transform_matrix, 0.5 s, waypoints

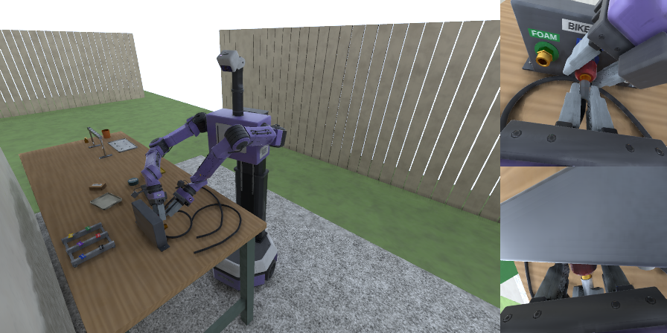R 601 -96 65, 29 38 -88, -24 -86 -45, 46. L 555 -83 70, 84 -23 -50, -27 -96 -1, 15. Base. Camera 1176 696 804, -78 -43 -46, -48 88 1
right matrix: 0.927 -0.243 0.287 0.601 -0.344 -0.857 0.385 -0.096 0.153 -0.455 -0.877 0.065; gripper: 0.046
left matrix: 0.476 -0.271 0.837 0.555 -0.139 -0.962 -0.233 -0.083 0.868 -0.005 -0.496 0.070; gripper: 0.015
base: 0.000 0.000 0.000

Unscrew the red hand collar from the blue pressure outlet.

right matrix: 0.928 -0.246 0.280 0.601 -0.338 -0.872 0.354 -0.097 0.157 -0.423 -0.892 0.065; gripper: 0.022
left matrix: 0.482 -0.271 0.833 0.555 -0.141 -0.962 -0.232 -0.083 0.865 -0.006 -0.502 0.068; gripper: 0.000
